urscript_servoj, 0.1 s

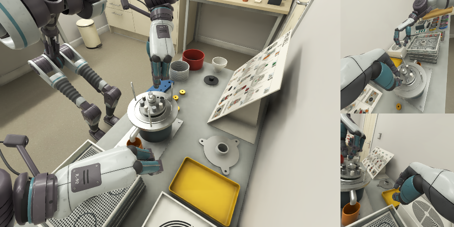R joints -39 115 69 83 153 -41 -52, 857 -358 180, 15 46 -88, 69 58 43, 15, tips 21 40 153, 30 76 154, 6 75 154. L joints 142 31 -98 104 87 -48 38, 739 -113 212, -4 -16 -99, -72 69 -8, 0, tips 21 -44 152, 25 -70 155, 9 -56 79. Torso joints 286. Base. Camera 979 -442 540, -31 55 -77, 86 50 1
servoj([-0.6785, 2.0097, 1.2077, 1.4448, 2.6721, -0.7082, -0.9023]) # right
rq_move(223) # right
set_thumb([0.021, 0.040, 0.153]) # right
set_index([0.030, 0.076, 0.154]) # right
set_middle([0.006, 0.075, 0.154]) # right
servoj([2.4816, 0.5394, -1.7026, 1.8208, 1.5103, -0.8360, 0.6615]) # left
rq_move(255) # left
set_thumb([0.021, -0.044, 0.152]) # left
set_index([0.025, -0.070, 0.155]) # left
set_middle([0.009, -0.056, 0.079]) # left
set_torso([0.286])
set_base([0.000, 0.000, 0.0000])

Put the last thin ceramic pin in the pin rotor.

servoj([-0.6804, 2.0097, 1.2079, 1.4454, 2.6730, -0.7071, -0.9038]) # right
set_thumb([0.022, 0.040, 0.153]) # right
set_middle([0.006, 0.076, 0.154]) # right
servoj([2.4588, 0.5164, -1.7140, 1.8010, 1.4748, -0.8141, 0.6761]) # left
set_thumb([0.023, -0.056, 0.149]) # left
set_index([0.027, -0.057, 0.150]) # left
set_middle([0.009, -0.055, 0.079]) # left
set_torso([0.287])
set_base([0.000, 0.000, 0.0002])
